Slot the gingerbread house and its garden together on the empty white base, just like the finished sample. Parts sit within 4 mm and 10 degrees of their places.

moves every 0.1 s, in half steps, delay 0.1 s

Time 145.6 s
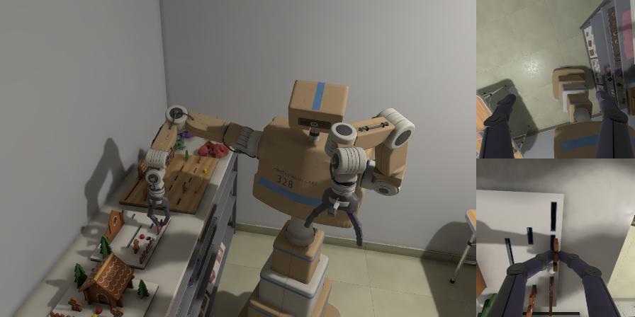C531 R420760544501600491598498482001t500491646i500509646e437661593 L568674442500600500411500546126t500575646i500426647e610612485

R499504502
R502504501
R502504501
R502504501
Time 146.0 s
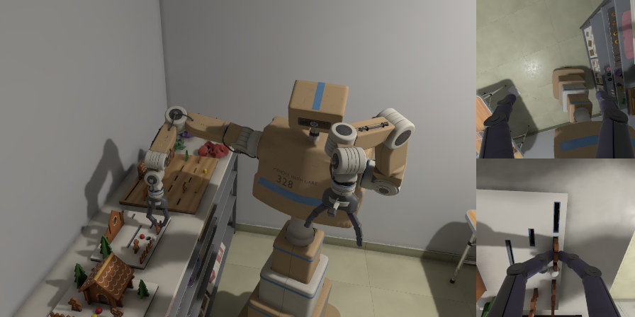C531 R419762544501600491598498482001t500491646i500509646e437661592 L568674442500600500411500546126t500575646i500426647e610612485

R503502503
R503498505
R503498503506500498500
R502502499512500497500
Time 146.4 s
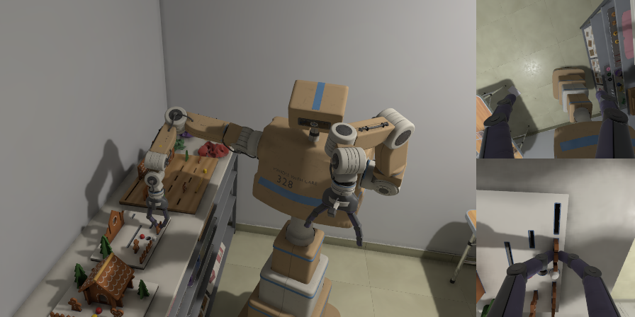C531 R419763544501600492598498482001t500491646i500509646e437662592 L568674442500600500411500546126t500575646i500426647e610612485

R503504495512500497500
R503504497508500498500
hold
R502498501
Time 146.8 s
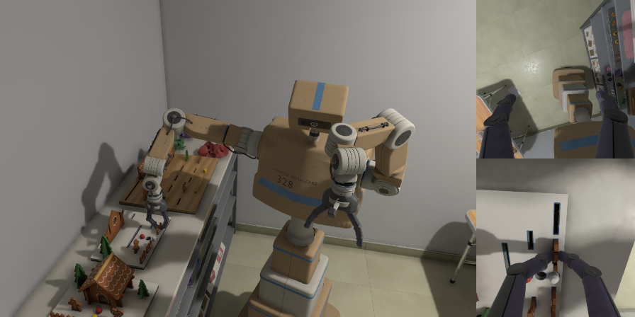C531 R419764543503600499598497482001t500491646i500509646e436660584 L568674442500600500411500546126t500575646i500426647e610612485

hold
hold
Rt500508497i500488495
Rt500503499i500496499
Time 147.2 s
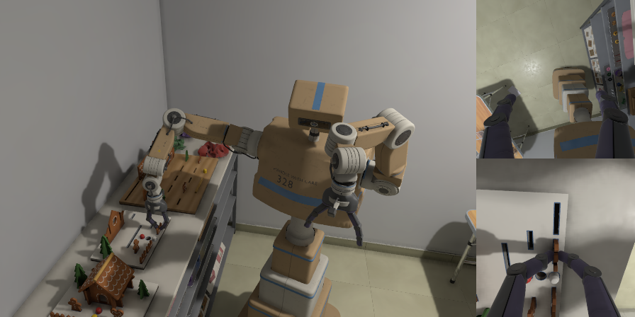C531 R419765543503600499598497482001t500491646i500509646e436660583 L568674442500600500411500546126t500575646i500426647e610612485

Rt500499500i500501500
Rt500497500i500503500
Rt500495500i500505500
Rt500491500i500508500
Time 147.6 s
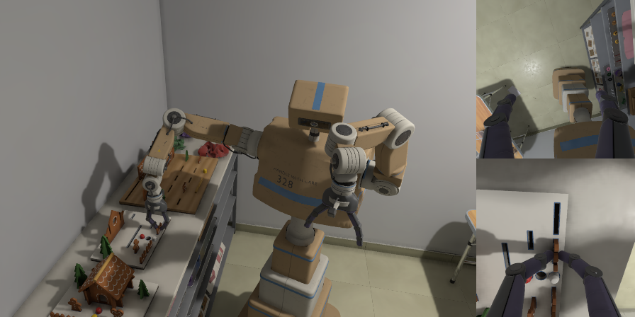C531 R419765543503600499598497482006t500489646i500511647e436660583 L568674442500600500411500546126t500575646i500426647e610612485

Rt500493500
Rt500496500i500504500
hold
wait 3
R502492501
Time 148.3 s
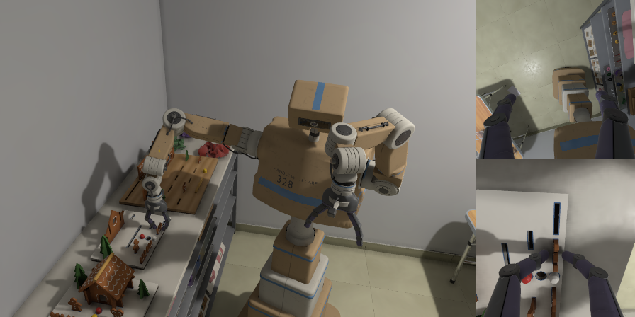C531 R419765543503600499598497482020t500481646i500518647e436660583 L568674442500600500411500546126t500575646i500426647e610612485

R502476501
R503460503
R507452513
R509448527
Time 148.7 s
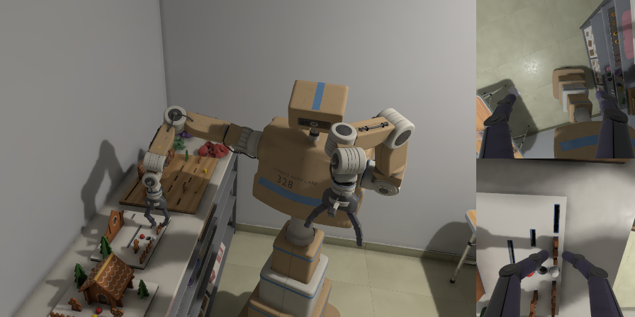C531 R419759544503600499598497482020t500481646i500518647e437658585 L568674442500600500411500546126t500575646i500426647e610612485

R512458546502500501500
R516472562
R518480568e514524569
R519486563502498499500e517510557
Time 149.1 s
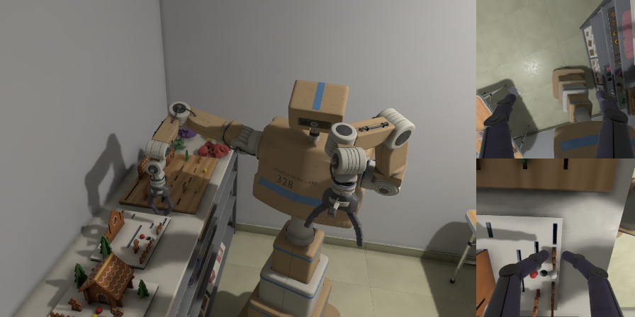C531 R421752553502600499598498482020t500481646i500518647e439659598 L568674442500600500411500546126t500575646i500426647e610612485

R519490563502498501500e523472541
R519492563e529448532
R522492577e536446534
R525494595
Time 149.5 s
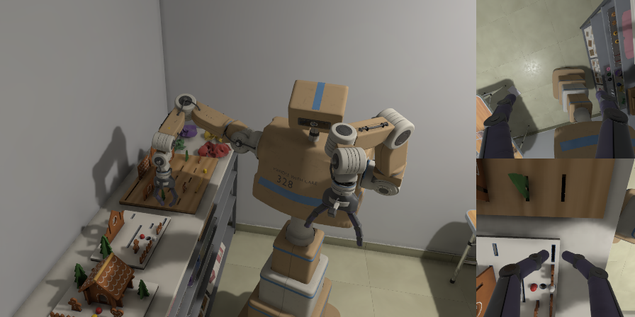C531 R424750568501600500599499483020t500481646i500518647e444654609 L568674442500600501411500546126t500575646i500426647e610613485

R528494604
R529496610
R529496608501500502500
R530498606
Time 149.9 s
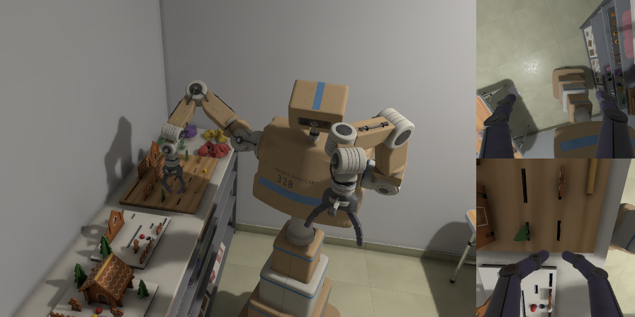C531 R429750588501600500598499483020t500481646i500518647e456642619 L568674442500600500411500546126t500575646i500426647e610612485

R528502604
R525504595502498499500
R520508573
R515512548
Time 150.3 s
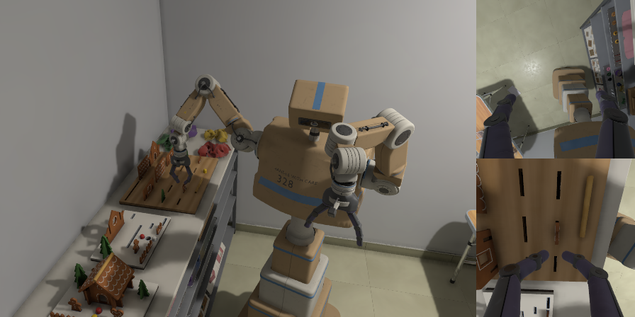C531 R435751612500600500599500484020t500481646i500518647e467637626 L568674442500600500411500546126t500575646i500426647e610613485

R509508525
R504502509
hold
hold
hold
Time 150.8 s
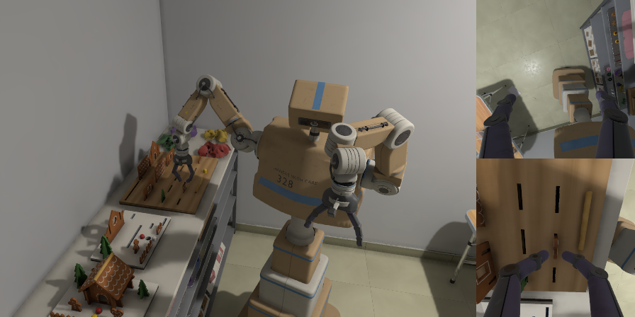C531 R436753617500600500599500484020t500481646i500518647e468638628 L568674442500600500411500546126t500575646i500426647e610613485

hold
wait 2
R504518499499500502500
R504538499499500504500
R502540501
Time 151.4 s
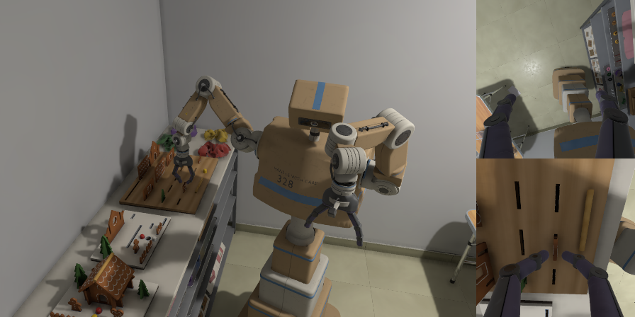C531 R436756617500600500599500484020t500481646i500518647e467639628 L568674442500600500411500546126t500575646i500426647e610613485

R502534501
R502520501
hold
hold
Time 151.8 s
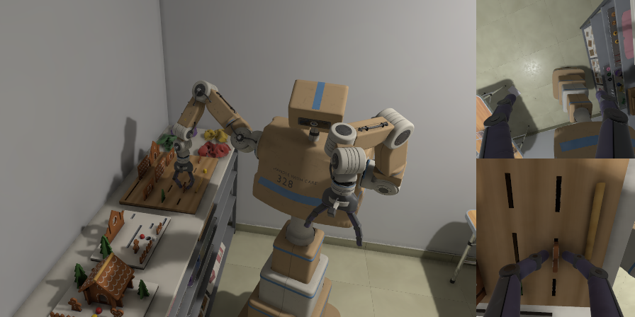C531 R436763617499600500599501484020t500481646i500518647e463644629 L568674442500600500411500546126t500575646i500426647e610613485

hold
Rt500505500i500494500
hold
Rt500505500
